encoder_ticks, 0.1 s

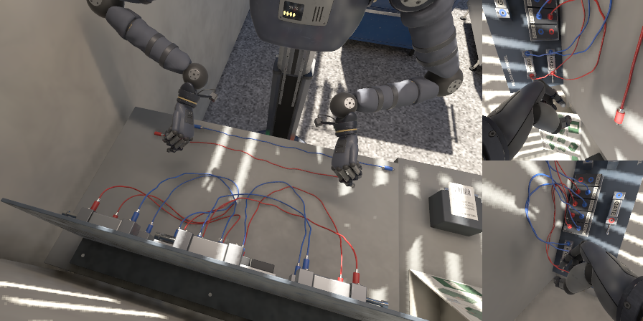R joints 43 71 -97 133 -20 -74 37, 402 -325 140, 43 -66 -61, 78 61 -11, 11, tips 15 28 124, 15 65 125, 6 43 74, -10 40 66, -21 39 60. L joints -3 42 -53 129 -38 -85 22, 371 247 109, 31 70 -64, -91 41 0, 10, tips 15 -29 124, 16 -65 125, 7 -43 74, -10 -40 66, -22 -40 59. Torso joints 864. Base. Camera 780 11 848, -46 -13 -88, -24 97 -1
2536,2854,946,3562,1826,1210,2473,11,15,28,124,15,65,125,6,43,74,-10,40,66,-21,39,60,2012,2524,1440,3511,1610,1080,2303,10,15,-29,124,16,-65,125,7,-43,74,-10,-40,66,-22,-40,59,864,0,0,2048

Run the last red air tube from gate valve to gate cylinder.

2481,2859,944,3548,1787,1141,2567,11,15,28,125,15,65,125,6,43,74,-10,40,66,-21,39,59,1989,2487,1436,3485,1569,1041,2331,11,15,-29,125,15,-65,125,7,-43,74,-10,-40,66,-21,-40,59,864,0,0,2048
